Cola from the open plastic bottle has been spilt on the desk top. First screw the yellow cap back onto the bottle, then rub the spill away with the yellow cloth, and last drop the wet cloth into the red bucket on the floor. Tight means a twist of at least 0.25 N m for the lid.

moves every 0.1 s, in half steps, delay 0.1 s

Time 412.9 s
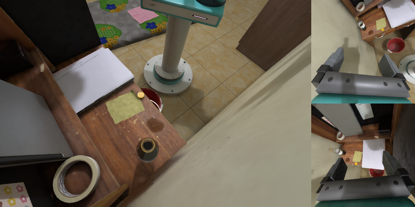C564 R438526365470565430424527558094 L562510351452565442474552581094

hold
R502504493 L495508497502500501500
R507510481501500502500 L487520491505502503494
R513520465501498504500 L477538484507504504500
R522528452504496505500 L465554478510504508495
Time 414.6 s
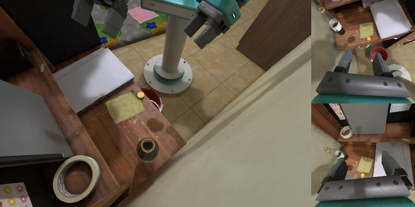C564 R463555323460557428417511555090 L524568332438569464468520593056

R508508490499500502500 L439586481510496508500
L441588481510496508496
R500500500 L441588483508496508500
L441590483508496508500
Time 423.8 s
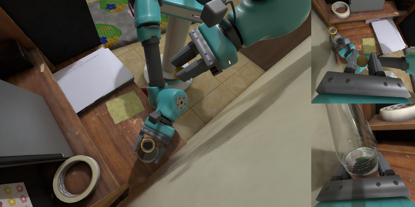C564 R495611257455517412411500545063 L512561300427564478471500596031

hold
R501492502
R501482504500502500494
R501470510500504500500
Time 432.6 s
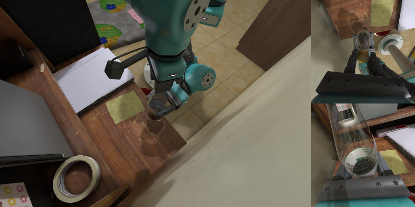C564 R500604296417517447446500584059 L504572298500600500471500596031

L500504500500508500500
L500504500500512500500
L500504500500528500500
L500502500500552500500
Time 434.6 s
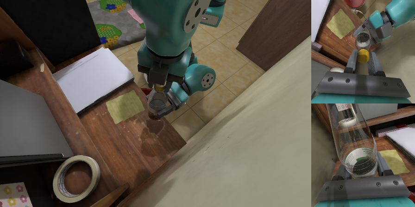C564 R500604296417517447446500584059 L504572298500600500594500465031

L502504499500572500500
L502502499499574498500
L500504500499574498500
L500504500499572498500
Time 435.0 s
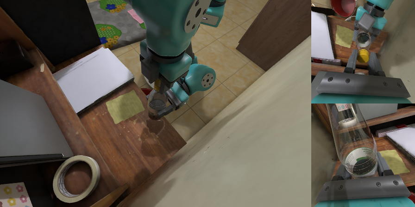C564 R500604296417517447446500584059 L504572298500600500562500421031

L500504500500572500500
L500502500500574500500
L500502500499574498500
L500504500499572498500
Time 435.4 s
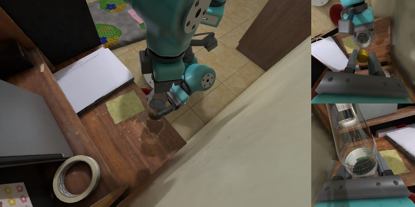C564 R500604296417517447446500584059 L504572298500600500512500401031

L500504500500572500500
L500502500500574500500
L500502500500574500500
L500504500500574500500
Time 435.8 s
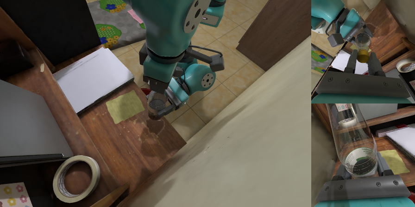C564 R500604296417517447446500584059 L504572298500600500458500409031

L500504500500570500500
L500502500500568500500
L500502500500560500500
L500504500500550500500
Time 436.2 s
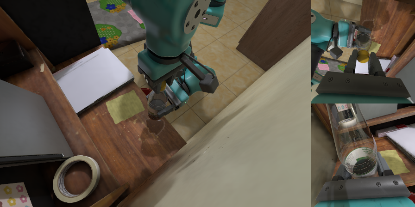C564 R500604296417517447446500584059 L504573298500600500419500441031

L500504500500544500500
L500502500500544500500
R500500500500500500500 L500500500500494500500
hold
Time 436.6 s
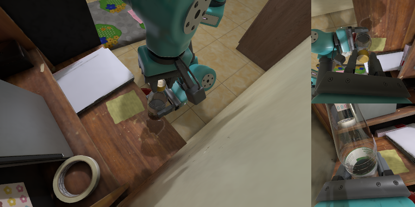C564 R500604296416517448447500585059 L504573298500600500406500466031

L500500500500488500500
L500500500
hold
L500500500500496500520
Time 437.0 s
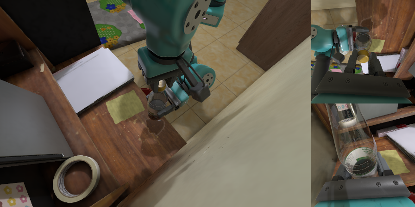C564 R500604296417517446446500584059 L504573298500600500409500458031

R500498500500504500500
hold
hold
L500498500
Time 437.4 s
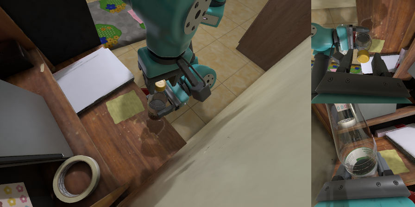C564 R500604296416517448447500585059 L504573298500600500410500457050

L500484500
L500468500
L502450499495502497500
R500500500500498500500 L507440496490502494500
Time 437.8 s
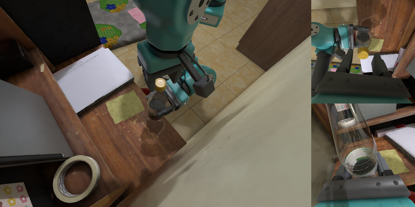C564 R500604296416517448447500585059 L504568298500600500410500456051

R503500497500496500500 L516434491481504493500
R508500492500494500500 L524440489474506488500
R511498489501492502500 L525444491472506489500
R511500487501492502500 L519454493476506490500
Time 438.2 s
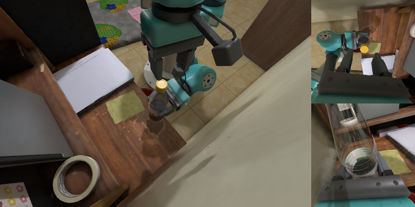C564 R501604295418517445444500583059 L508554297507599485409500460051

R514500482498490501500 L515466494483504492500
R520500474498484501500 L509478495488502495500
R524500465501478502500 L505490496
R525500454501474502500
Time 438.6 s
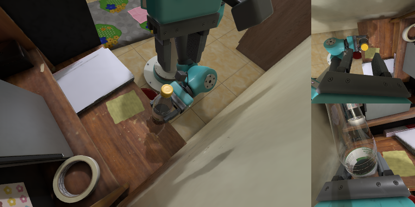C564 R504604290424516437436500577059 L511548295511596473407500462051

R520498445500470500500
R514496436498466501500
R498496432500464500500
R484496432502464499500
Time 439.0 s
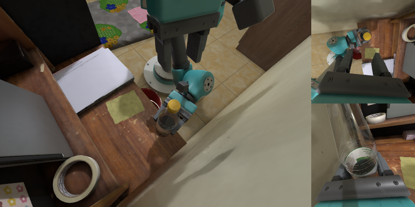C564 R508604277440515422421500561059 L511548295511596473407500462051

R481494445502468499500
R478496456502474499500
R454502461
R431508459500502500500
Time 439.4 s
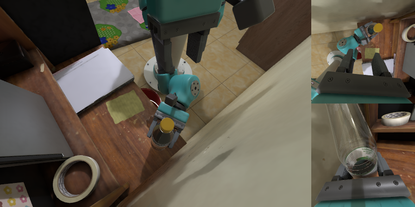C564 R504603266457517411410499543059 L511548295511596473408500462051

R433514458500508500500
R450514462
R471522477499502498500
R492528492
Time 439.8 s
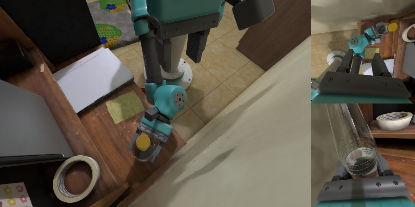C564 R491606257454517413411500546059 L511548295511596473408500462051

R500526500
R498514501500500500525
hold
hold
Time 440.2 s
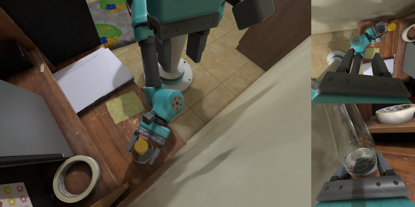C564 R491610257454517413411500546070 L511548295511596473408500462051

R500502500
hold
hold
hold
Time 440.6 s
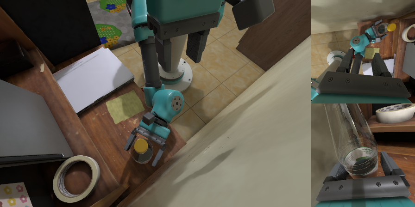C564 R491611257454517413411500546084 L511548295511596473408500462051

hold
R506498509
R512494520
R522488534
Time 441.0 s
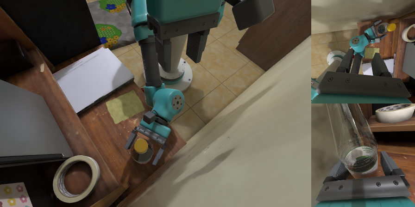C564 R492610258454517413411500546084 L511548295511596473408500462051

R526486549502502499500
R522490565509502495500
R506496577516504489500
R483504581523508485500
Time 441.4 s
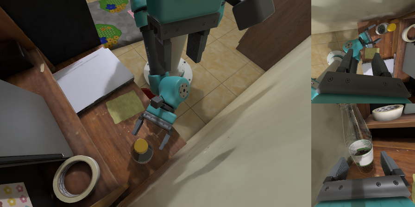C564 R496608270454522414412500547084 L511548295511596473408500462051

R464510582529510484494
R453512585528510482500
R450512590528510482494
R452512592528510482500
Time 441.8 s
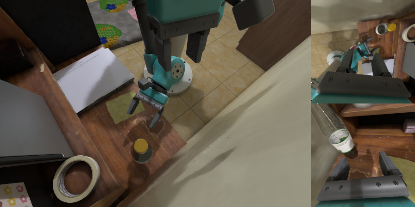C564 R488610289453543423415501553074 L511548295511596473408500462051

R458512588528510482494
R461510579525510485500
R468508565520508488494
R479506545514504492500
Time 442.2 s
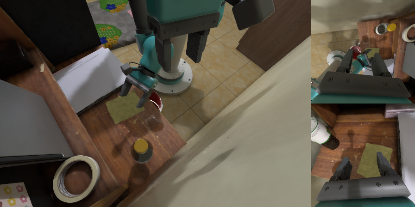C564 R479612307454562436419500559062 L511548295511596473408500462051

R487502528509504495494
R494502514
R496500507
R499502502502500499497
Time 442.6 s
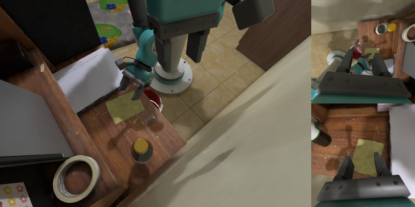C564 R477612312455566441420500560054 L511548295511596473408500462051

hold
hold
hold
R492512494
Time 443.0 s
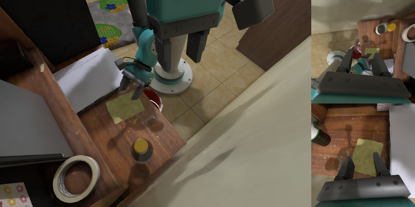C564 R477613313455567441420499560051 L511548295511596473408500462051

R484524488
R476540480
R470546475498500499500
R476548480
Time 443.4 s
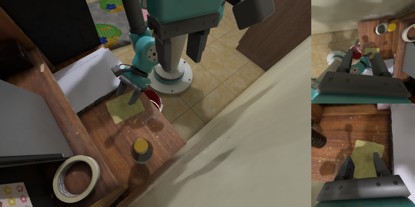C564 R473619309455567441420499560051 L511548295511596473408500462051

R484540486
R494528493
R495520497
hold
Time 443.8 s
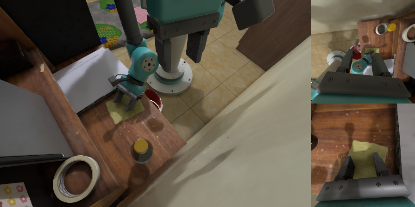C564 R470627307455567441420500560051 L511548295511596473408500462051

hold
R500504500
hold
hold
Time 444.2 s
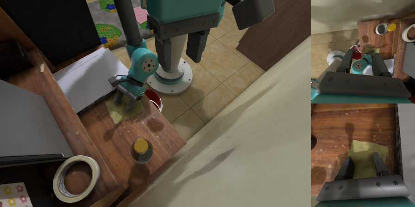C564 R470627306455567440420500560051 L511548295511596473408500462051

hold
R500504500500500500490
R500506500500500500490
R501506502499498498490
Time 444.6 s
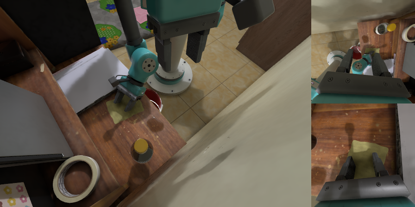C564 R470627306455566441420500560047 L511548295511596473407500462051

R501504502501498498490
R500506500502500499490
R502506499500500500490
R502504499499500498490
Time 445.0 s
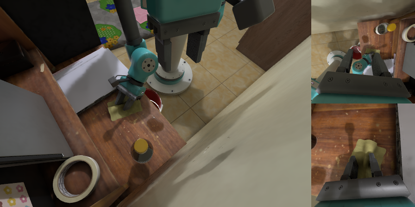C564 R470627306455567440420500560027 L511548295511596473408500462051

R500504500499500498490
R501506502500500500490 L500500500
R501506502502500499493
R502504499502500499494
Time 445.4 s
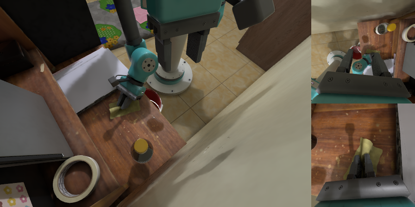C564 R470627306455566440420500560008 L511548295511596473408500462051

hold
R501506502
hold
hold
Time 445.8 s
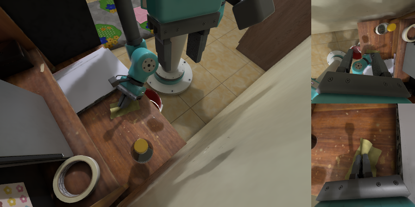C564 R470627306455566440420500560004 L511548295511596473408500462051

hold
hold
hold
R500504500
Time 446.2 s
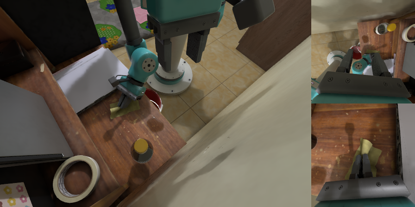C564 R470627306455566440420500560004 L511548295511596473408500462051

hold
R501506502
hold
hold
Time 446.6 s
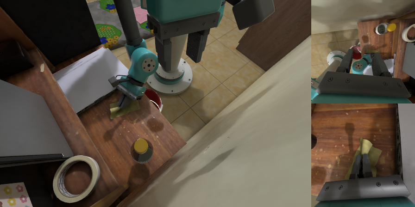C564 R470627306455566440420500560004 L511548295511596473408500462051

hold
hold
hold
hold
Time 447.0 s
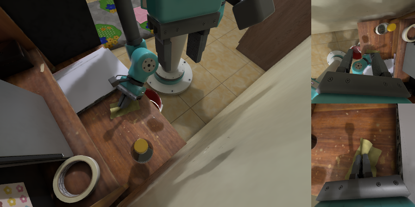C564 R470627306455566440420500560004 L511548295511596473408500462051

hold
R500504500
hold
R501506502
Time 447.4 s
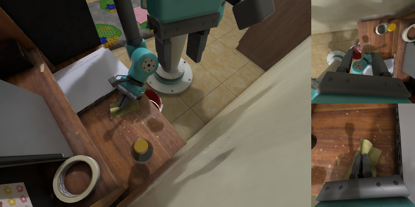C564 R470627306455567440420500560004 L511548295511596473408500462051

hold
hold
hold
hold
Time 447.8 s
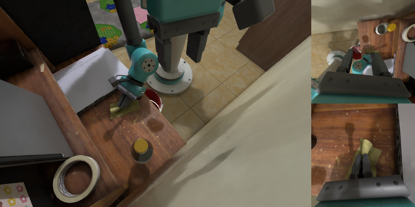C564 R470627306455566440420500560004 L511548295511596473408500462051

hold
hold
R500504500
hold
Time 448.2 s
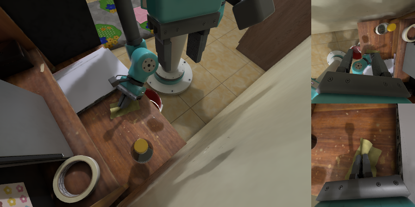C564 R470627306455566440420500560004 L511548295511596473408500462051

R501506502
hold
hold
hold
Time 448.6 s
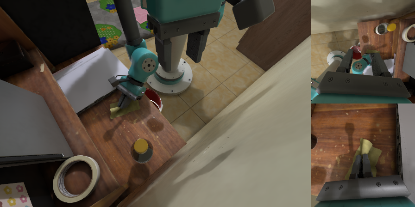C564 R470627306455566440420500560004 L511548295511596473408500462051

hold
hold
hold
hold
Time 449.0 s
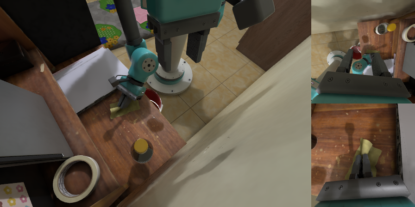C564 R470627306455566440420500560004 L511548295511596473408500462051

hold
hold
hold
hold
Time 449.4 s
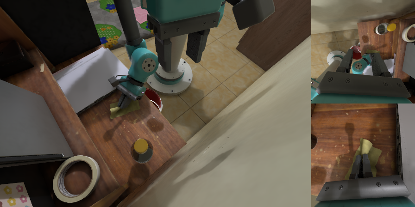C564 R470627306455566440420500560004 L511548295511596473408500462051

hold
R500490500
R504474499
R515456496500498500500
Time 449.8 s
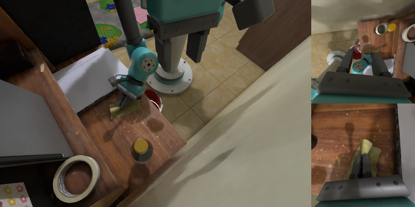C564 R470625306455567440420500560004 L511548295511596473408500462051

R532450495500496500500
R559460488499492498500
R584476481500488500500
R596492480502486499500
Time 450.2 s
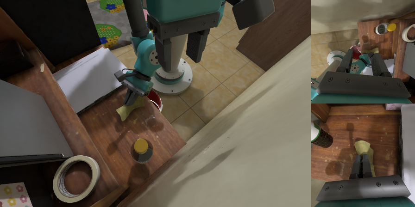C564 R479617304459567438417501556004 L511548295511596473408500462051

R597500482500486500500
R581516484500490500500
R563532487500492500500
R539542491500494500500
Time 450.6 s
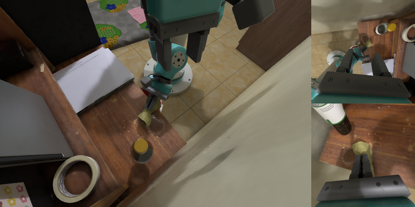C564 R498618301464567435413500549004 L511548295511596473408500462051

R518544497
R506534498
R502522499
R498510501
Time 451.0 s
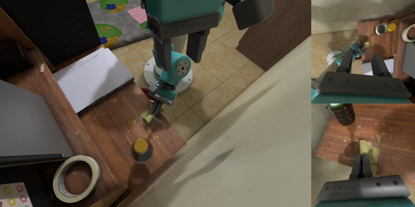C564 R502626300465567435412500547004 L511548295511596473408500462051

hold
hold
R501504498
R514508475
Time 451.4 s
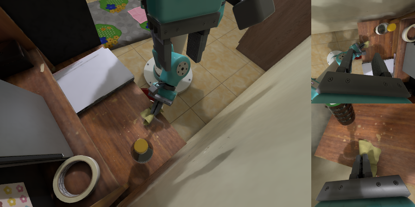C564 R502627300465567434412500547004 L511548295511596473408500462051

R528514451
R538516440
R541518437
R540520435
